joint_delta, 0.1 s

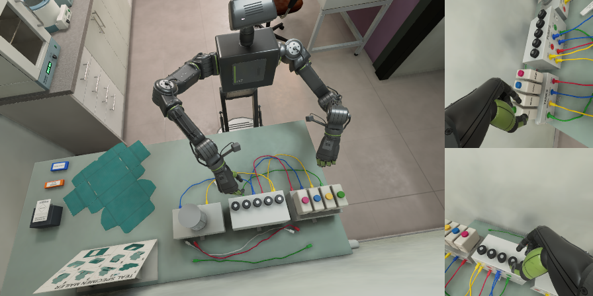R joints 119 33 -121 71 120 -41 39, 651 -135 358, -3 48 -88, 100 1 -3, 14, tips 15 27 124, 15 67 125, 6 44 74, -10 41 65, -21 39 59. L joints 56 32 -25 98 44 -94 -18, 583 246 284, 22 28 -93, -77 64 1, 13, tips 15 -27 124, 15 -67 125, 6 -43 74, -10 -40 66, -22 -39 60. Torso joints 461. Base. Camera 859 -180 1175, -42 -1 -91, 14 99 -7

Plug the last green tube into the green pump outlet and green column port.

R491498505488505497489499t500500500i500499500m500500500r500500500l500500499 L504495495491496502498499t500500500i500500500m500500500r500500500l501500500 B511489500
